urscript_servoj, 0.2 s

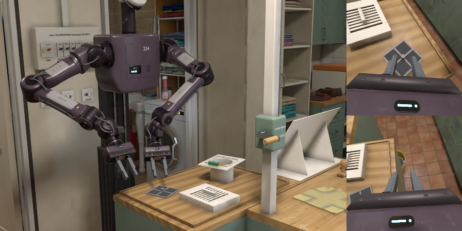R joints -6 69 -25 109 -14 -33 -100, 519 -358 143, 71 -2 -71, -4 -100 -1, 31. L joints 73 -4 -128 86 -20 -51 -47, 440 -150 75, 61 -35 -71, -49 -87 1, 35. Torso joints 915. Base. Camera 1708 -1192 648, -74 65 -20, 66 75 -2
servoj([-0.1015, 1.2005, -0.4319, 1.9076, -0.2440, -0.5809, -1.7523]) # right
rq_move(184) # right
servoj([1.2795, -0.0633, -2.2266, 1.5077, -0.3502, -0.8922, -0.8227]) # left
rq_move(174) # left
set_torso([0.915])
set_base([0.000, 0.000, 0.0000])

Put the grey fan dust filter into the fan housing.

servoj([1.2379, -0.1053, -2.2663, 1.3852, -0.2917, -0.8285, -0.8612]) # left
set_base([0.000, 0.000, 0.0002])
